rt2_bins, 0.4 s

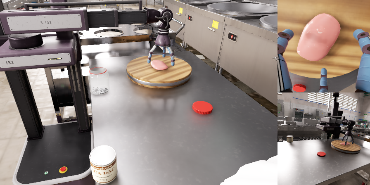R 55 691 84, 0 0 -100, -4 100 0, 139, tips 0 -78 146, 67 38 147, -67 39 147. Camera 1130 309 529, -84 19 -51, 22 98 0

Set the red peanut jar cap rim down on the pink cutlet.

0 129 128 132 128 128 128 5 128 129 128 128 128 128 128 128 128
